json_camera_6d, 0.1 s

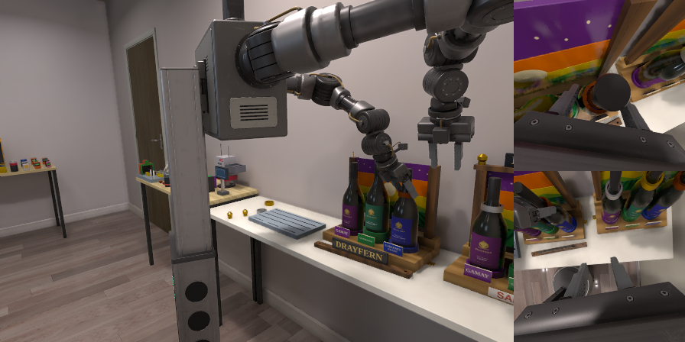R 481 -19 796, 27 87 42, 72 11 -68, 41. L 521 71 1091, 59 77 24, 16 18 -97, 72. Base. Camera 542, -4 -98 -19
{"right": {"position": [0.481, -0.019, 0.796], "rotation": [0.634, -0.489, 0.599, 0.725, 0.105, -0.681], "gripper": 0.041}, "left": {"position": [0.521, 0.071, 1.091], "rotation": [0.789, -0.614, 0.012, 0.156, 0.181, -0.971], "gripper": 0.072}, "base": [0.000, 0.000, 0.000]}

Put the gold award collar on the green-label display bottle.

{"right": {"position": [0.481, -0.019, 0.796], "rotation": [0.634, -0.489, 0.599, 0.724, 0.105, -0.681], "gripper": 0.041}, "left": {"position": [0.504, 0.053, 1.086], "rotation": [0.788, -0.616, 0.019, 0.164, 0.181, -0.970], "gripper": 0.072}, "base": [0.000, 0.000, 0.000]}
